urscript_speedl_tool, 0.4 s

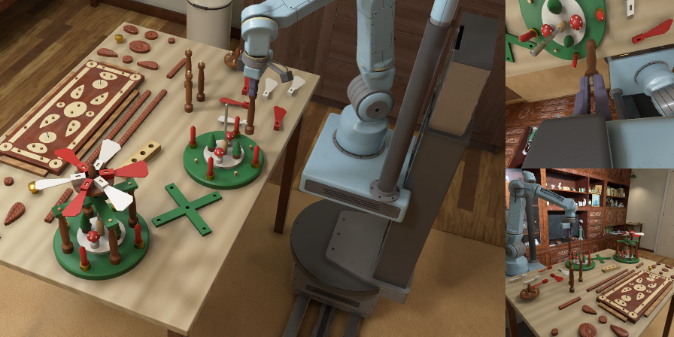R 73 941 1272, 0 100 0, 35 0 94, 6. Base. Camera 1163, 5 69 72, 100 -8 0

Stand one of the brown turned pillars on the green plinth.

speedl(in_tool([-0.021, -0.008, 0.082, 0.00, 0.00, 0.00]), a=5)
rq_move(255)
set_base([0.000, 0.000, 0.000])
